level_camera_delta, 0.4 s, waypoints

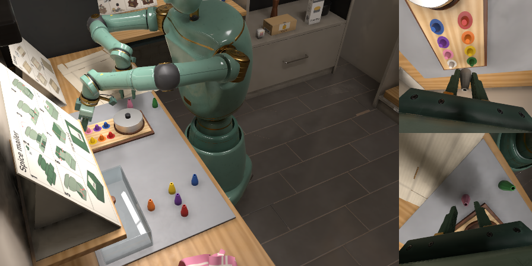R -315 1006 1362, 0 100 1, 100 0 -6, 39. L -446 971 1124, -33 94 -2, 5 0 -100, 26. Base. Camera 1084, 0 67 74, 100 0 0

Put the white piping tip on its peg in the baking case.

R500500500 L454509543500492501496 B500500500
